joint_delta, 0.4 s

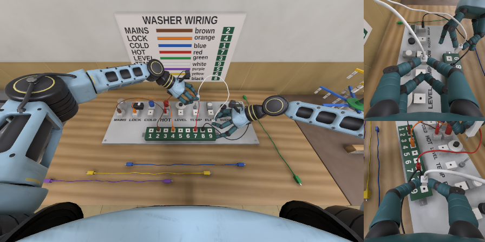R joints 105 74 -123 119 118 -36 37, 438 -165 107, 19 66 -73, 97 -25 2, 8, tips 19 -12 131, 19 12 130, -19 54 133, -19 -57 132. L joints 91 22 -103 73 138 -46 28, 551 -60 152, 0 -75 -66, -100 0 0, 7, tips 19 11 130, 19 -13 130, -19 -5 130, -19 5 130. Torso joints 671. Base. Camera 127 -2 561, 58 0 -81, -1 -100 0

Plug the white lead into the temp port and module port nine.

R501500500500500499500492t500515493i500473485m500500500r500500500 L461487493459513502446493t500480490i499536475m500531477r500469477 B500500500
